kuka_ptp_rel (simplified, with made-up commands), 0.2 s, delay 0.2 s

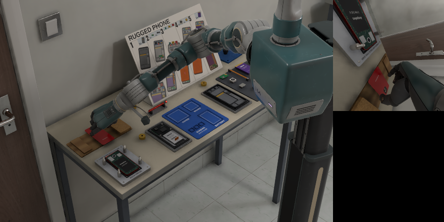R joints 6 62 -28 99 17 -42 9, 524 -417 40, 22 -53 -82, 92 40 -1, 36, tips 15 11 124, 15 81 125, 7 44 74, -10 40 66, -21 39 59. Torso joints 760. Base. Camera 743 1048 1205, -25 -76 -60, -94 33 -2

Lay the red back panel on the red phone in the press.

PTP_REL {A1 0.06, A2 -0.22, A3 -0.08, A4 -0.33, A5 -0.11, A6 0.19, A7 -0.08}
GRIP(31.4)
SET_thumb({thumb_x -0.1, thumb_y 0.4, thumb_z 0.1})
SET_index({index_x 0.5, index_y 0.6, index_z 0.1})
SET_ring({ring_x 0.0, ring_y 0.0, ring_z -0.3})
SET_little({little_x -0.9, little_y 0.0, little_z 0.5})
